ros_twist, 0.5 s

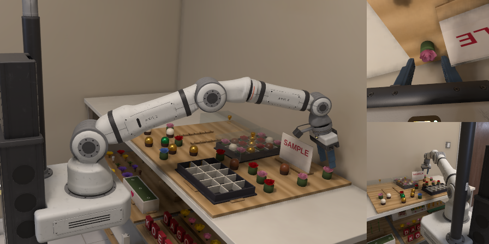R 831 -270 859, 34 -9 -94, 26 97 0, 50. Base. Camera -265 -1177 1404, 46 83 -31, 88 -47 6

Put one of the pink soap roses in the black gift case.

twist: {linear: {x: 0.017, y: -0.005, z: -0.046}, angular: {x: 0.00, y: 0.00, z: 0.00}}
gripper: {position: 0.050}
cmd_vel: {linear: {x: 0.000, y: 0.000}, angular: {z: 0.000}}
